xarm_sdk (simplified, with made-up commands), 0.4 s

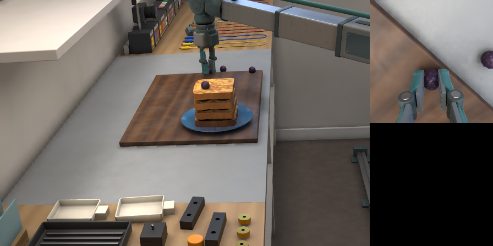R 738 -467 885, 0 1 -100, -68 -73 -1, 17. Base. Camera 446 1508 1538, 18 -90 -39, -98 -15 -10
arm.set_servo_cartesian([738.5, -467.2, 884.9, -179.7, 0.1, -43.0])
arm.set_gripper_position(149)
base.move(0.0, 0.0, 0.0)

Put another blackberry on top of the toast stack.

arm.set_servo_cartesian([728.0, -418.0, 935.5, -179.7, 0.1, -43.0])
arm.set_gripper_position(147)
base.move(0.0, -0.2, 0.0)
